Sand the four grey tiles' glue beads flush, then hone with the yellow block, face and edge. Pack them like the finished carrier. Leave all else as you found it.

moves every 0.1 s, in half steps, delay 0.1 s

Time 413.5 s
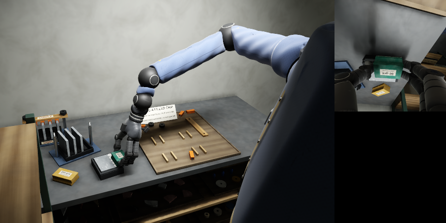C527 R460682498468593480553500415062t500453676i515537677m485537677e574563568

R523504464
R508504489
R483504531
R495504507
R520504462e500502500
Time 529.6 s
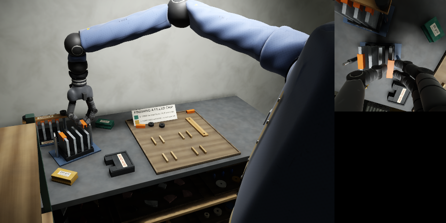C527 R413660530500600500577500564013t500482677i515518678m485517678e517535536

R504498499
hold
hold
hold
R500514498500490500500
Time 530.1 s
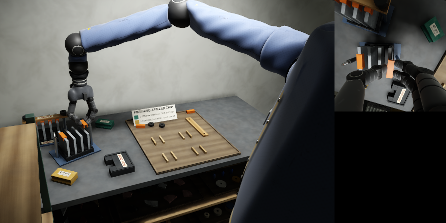C527 R413660531499600500576500565013t500482677i515518678m485517678e517535537

R498530498502482498500
R500530498
R499522496500496500500
hold
hold
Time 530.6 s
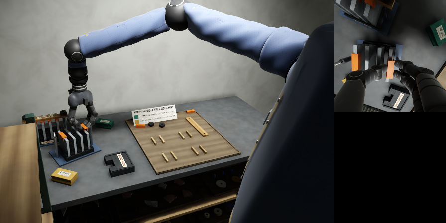C527 R413666531500600500571500570013t500482676i515519678m485517678e515538535

hold
R500504498t500504499m500496499
Rt500501500i500499500m500499500
Rt500499500i500501500m500501500
R502502498t500498500i500502500m500502500
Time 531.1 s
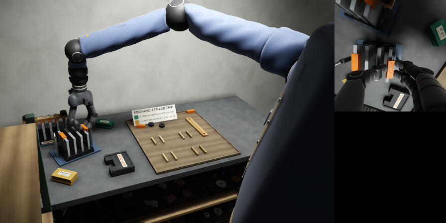C527 R413666531500600500571500570015t500482677i515520678m485518679e515539535

Rt500496500i500503500m500503500
Ri500503500
Rm500503500
Ri500499500m500504500
Ri500499500
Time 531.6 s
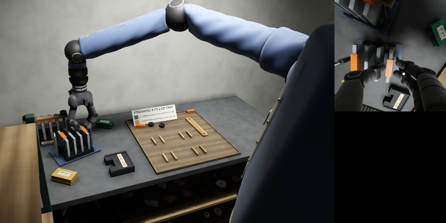C527 R413667531500600500571500570020t500478677i515522678m485520678e515539535

Rm500504501
R500494498m500504501
R502480498m500505501
R502464498
R502458498m500503501
R502464498
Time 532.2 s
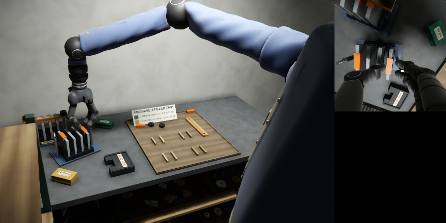C527 R413661531500600500571500570023t500478677i515522678m485524679e516536536

R500474498
R499484496t500499500m500498500
Rm500497499
hold
hold
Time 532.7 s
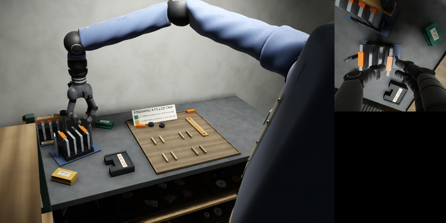C527 R413658531500600500571500570023t500477677i515522678m485522678e516534536

hold
hold
R501496496
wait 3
R501482496
R501468496
R501462496
R502464498
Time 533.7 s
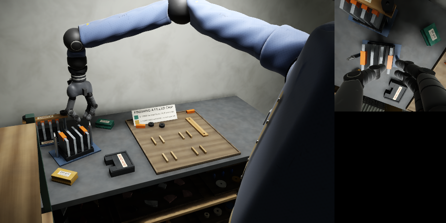C527 R413652531500600500571500570023t500477677i515522678m485522678e517531536

R502476498
hold
hold
R500498498
Rt500499500
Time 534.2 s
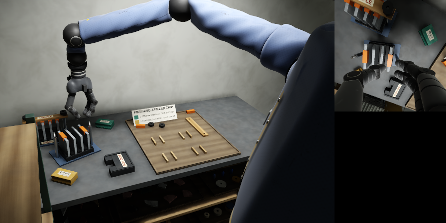C527 R413651531500600500571500570023t500477677i515522678m485522678e517529536

Rt500490504i500510503m500510503
Rt500471507i500530506m500532507
Rt500446504i500554503m500548504
Rt500443497i500556498m500557497
Rt500460493i500538494m500541493
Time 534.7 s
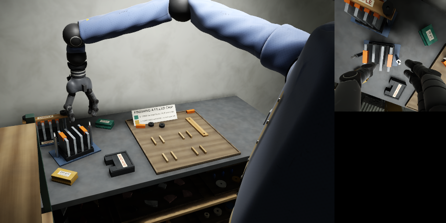C527 R413651531500600500571500570118t500428683i515570684m485567684e517529536

Rt500480493i500521494m500523494
hold
Rt500497499
hold
hold
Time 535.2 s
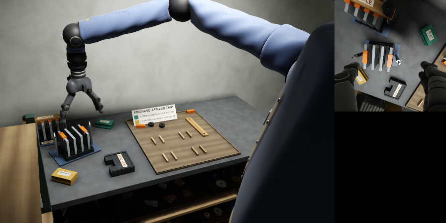C527 R413651531500600500571500570152t500408677i515590678m485590678e517529536

hold
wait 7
R527504516500530500500t500505500i500496500m500496500
R552514536500562500500t500512500i500488500m500488500
R573522555500584500500t500512500i500488500m500488500e564538557
R583524564500596500500t500510500i500489500m500489500e574536559
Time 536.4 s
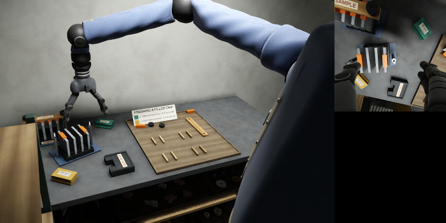C527 R422654538500600500593500538139t500418677i515580678m485579678e526534544

R587526565500602500500t500508500i500489500m500489500
R587526563500604500500t500506500i500489500m500489500
R587526563500604500500t500506500i500489500m500489500
R587528563498602500500t500506500i500489500m500489500
R585526564498602500500t500507500i500489500m500489500e575538537
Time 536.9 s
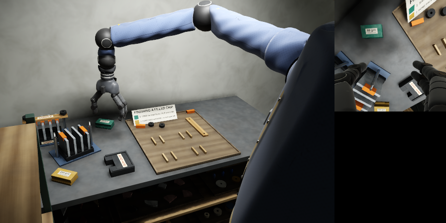C527 R445662557499600500583501445113t500429677i515564678m485564678e550545560

R587526565500604498500t500508500i500489500m500489500
R587524563500602498500t500509500i500489500m500489500
R587528563500602500500t500509500i500488500m500488500
R583528562500602500500t500509500i500488500m500488500e570534523
R573532555498594500500t500509500i500488500m500488500e559528517
